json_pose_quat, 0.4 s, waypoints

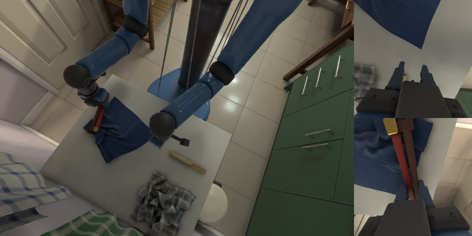R 483 -233 821, 0 0 -100, 28 -96 0, 28. L 506 81 839, 2 0 -100, -99 12 -2, 41. Base. Camera 605 140 1521, -30 -6 -95, -45 89 8
{"right": {"position": [0.483, -0.233, 0.821], "rotation": [0.000, 0.990, 0.140, 0.002], "gripper": 0.028}, "left": {"position": [0.506, 0.081, 0.839], "rotation": [0.010, -0.662, 0.749, -0.008], "gripper": 0.041}, "base": [0.000, 0.000, 0.000]}

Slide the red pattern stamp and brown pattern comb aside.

{"right": {"position": [0.478, -0.264, 0.814], "rotation": [0.002, 1.000, 0.023, 0.002], "gripper": 0.000}, "left": {"position": [0.499, 0.022, 0.834], "rotation": [-0.001, -0.643, 0.766, -0.003]}}
